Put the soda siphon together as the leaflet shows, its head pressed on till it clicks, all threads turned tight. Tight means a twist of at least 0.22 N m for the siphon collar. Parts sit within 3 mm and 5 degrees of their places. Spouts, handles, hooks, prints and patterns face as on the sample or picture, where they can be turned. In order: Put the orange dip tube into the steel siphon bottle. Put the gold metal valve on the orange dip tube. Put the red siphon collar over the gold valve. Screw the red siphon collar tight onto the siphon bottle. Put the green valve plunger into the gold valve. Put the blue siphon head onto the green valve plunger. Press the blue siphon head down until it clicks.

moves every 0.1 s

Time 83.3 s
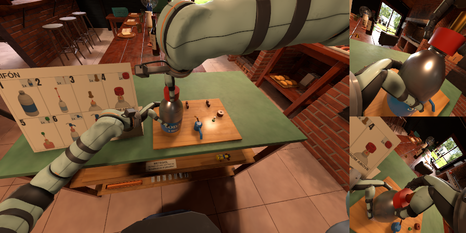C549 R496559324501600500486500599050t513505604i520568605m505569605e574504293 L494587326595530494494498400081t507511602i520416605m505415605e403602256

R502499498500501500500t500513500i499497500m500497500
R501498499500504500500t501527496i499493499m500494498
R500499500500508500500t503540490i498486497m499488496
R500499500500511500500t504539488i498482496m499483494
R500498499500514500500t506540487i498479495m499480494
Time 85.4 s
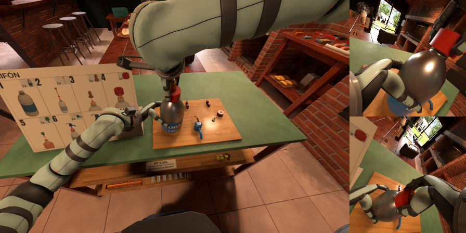C549 R496559324500600500531500595040t510511604i520561605m506566605e560495289 L495587325595530491492495400081t503511602i521416605m506414606e403600257

R501498500500509500500i497485496 L499500499502497500500t499466501
R501499499500500500500t516539486 L500498499500500500500
R501499498t504533487i499485496m500479493
R501499498t493518493i500486496m501479492 L500500501t502466502
Rt490510498m501485495
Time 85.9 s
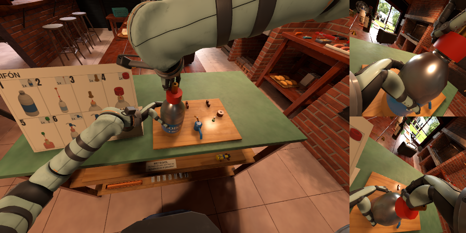C549 R496559324500600501533499594000t526547593i518548602m504555603e560495289 L495586325595530490491495401081t501511601i523418606m508415606e402600258

Ri499491498m500486496 Lt506465502i495529499m497517499
Rt491505500i499492498m500487496 L499501503
R500501498500502500500t490500502i500494499m500488497 Lt508465503
R501501497500505500500t490495504i501497500m500491498
R501501497499508501500t489489506i501500500m500494499 Lt509464503
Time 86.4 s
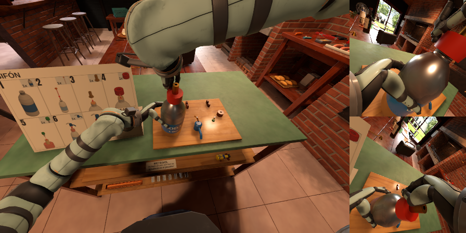C549 R496558325501600501537499593000t525547596i518547604m505553604e558494288 L495586325595530491491496400081t502512601i522419606m507416606e403601258

R501502497499511501500t488487506i501501500m500496499
R501502497500512500500t488486506i501502500m500496499
R501502497500513500500t488485506i501503501m500497499 Lt510464503i495528499m496516499
R501502497500513500500t488486506 L499500502498498500500
R501502497500513500500t491487505i501501501m500498500 Lt511464503
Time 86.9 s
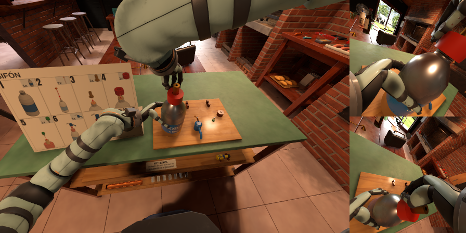C549 R497558325501600501558499582000t520540600i519550605m505553605e552491286 L495586325595530492492497400081t502512601i522419606m507416606e403601257

R501502497499513500500i500501500 L499501503
R501502497500513500500t494489503i500501500m500499500 L500501503498499501500t513464503i494528499
R501502498500513500500
R502502497500513500500
R502502496500511500500 L500500502498498500500
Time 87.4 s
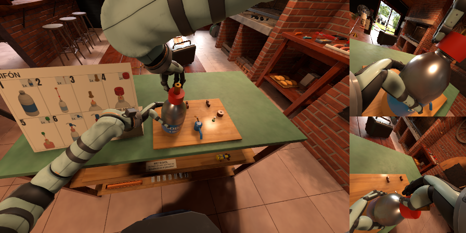C549 R497558325501600501576499564010t516532603i520551605m506557606e544490283 L495586325595530492493497400081t505512602i520419606m506417606e403601257

R501502496500510501500 L499500502
R500502496499507501500t497497501
R501502497 L499500503497499501500
Lt512463503m497515500
hold
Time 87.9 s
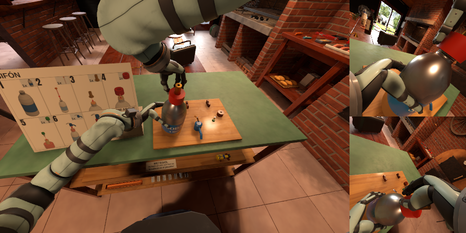C549 R497558325501600501582499557013t515529604i520551605m507558606e542489282 L495586325595530493493497400081t505512602i520420606m506417606e403602257

L500500502
hold
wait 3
R501499499500500500500
hold
hold
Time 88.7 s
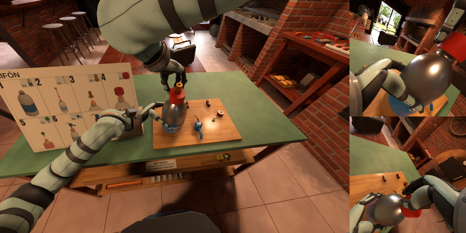C549 R498558325501600501583499556013t514529604i520551605m506558606e542489281 L495586325595530493494497400081t507513602i518420606m505417606e403601257

Rm499495499 Lt509463502
hold
R501499499500500500500
Lt508464502
R501499498
Lt506464502i499528499
hold
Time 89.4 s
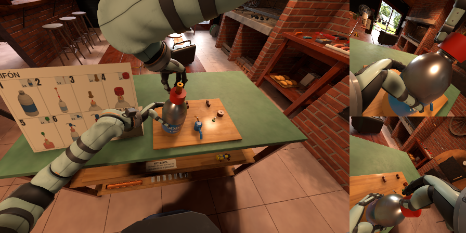C549 R498558326501600501583498556014t514528604i520551605m506558606e542489281 L495586325595530493494497400081t507512602i518419606m504417606e403601257

Rt499497501i500502501m499496499
Rt499489501i501510501m499504499
Rt499481501i501519501m499513499 Lt505464502i499528499
Rt499480500i500519500m499514499
Rm499512499
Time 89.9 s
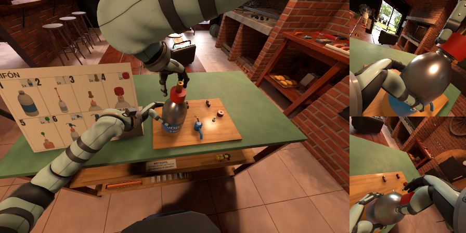C549 R498558325501600501583498556048t512510605i520570606m506571606e542489281 L495587325595530493494496400081t508511602i518419606m504417606e403601257

Rt500493499m499508499
Rm500502499 Lt502465501m500516499
Rm500499500 Lt501465501i500529499
R501500497500499500500
R500501495499497501500 Lt500466501
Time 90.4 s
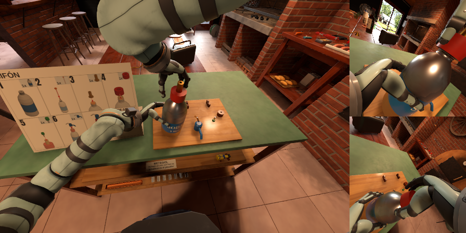C549 R498558325501600501582498557056t512505604i520573606m505574605e542489281 L495587325595530493494495400081t508510603i518418606m504416606e403601257

R499501495499493501500
R500500496499490501500 Lt499466501i500529499
R501499498500484500500m500499500
R501499498500475500500m500498500
R501499498499467501500
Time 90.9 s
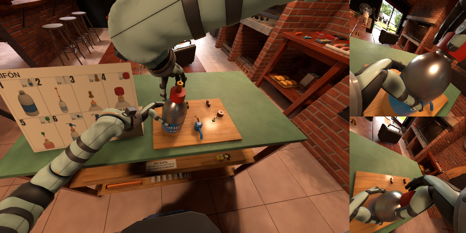C549 R497559324500600500559500581055t513505604i520573606m505574605e549490284 L495587325595530493494495400080t507510602i518419606m504416606e403601257

R501498499499461501500 Lt499467501
R502498499500458500500m501500500
R501498498500457500500m500501500e546530518
R501498498500461501500
R501498499500469501500 Lt498467501i500529499
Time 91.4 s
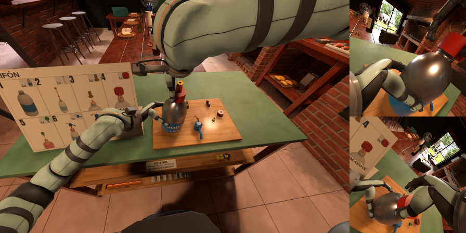C549 R497558323500600500487500599055t513505604i520573606m505574605e572501291 L495586325595530493494494400080t507510602i518419606m505416606e403601257

R501498499500480500500
R501499498500491500500
R500499498
hold
Lt497467501
Rt500501500i500496500m500494500
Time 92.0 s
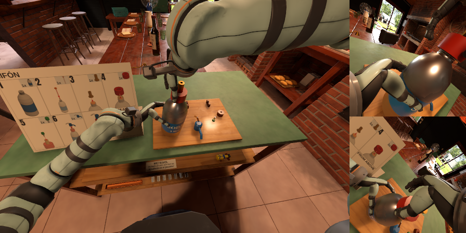C549 R497558323500600500475500597056t513505604i520573606m505574605e577505293 L495586325595530493494494400080t506510602i519419606m505417606e403601257

R502499499i500490500m500489500
Ri500489500m500488500
R502499499t499505500i500501500m500501500
R501498499500502500500t500518499i500499500m500499499
R501498499500506500500t501531494i499493498m500493497
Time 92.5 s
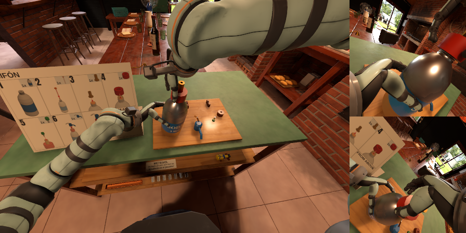C549 R497558323500600500476500597044t514509604i520566606m505566605e577505292 L495586325595530493494494400079t506510602i519419606m505417606e403601257

R501499499500510500500t502538489i499485497m500485495
R501498499500513500500t502529490i499488497m500489496
R501498499500514500500t497486504i501503501m500503503 Lt497470501i500527500m499513500
R500498499500514500500t496472508i501507502m500508504 Lt498471501i500525500
R500499499500515500500t496468507m500507504
